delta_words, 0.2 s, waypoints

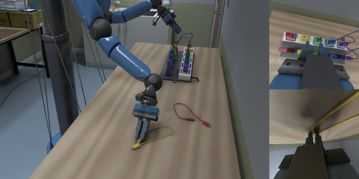R 24 609 747, -24 71 -67, 94 0 -34, 12. L 278 415 1549, 66 73 -18, -25 -1 -97, 34. Base. Camera 1478, 0 48 88, 100 0 0

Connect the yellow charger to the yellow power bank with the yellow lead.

R up 7 away 1 tipaway 1 close 12 L left 9 down 2 near 8 tipleft 1 B500500500
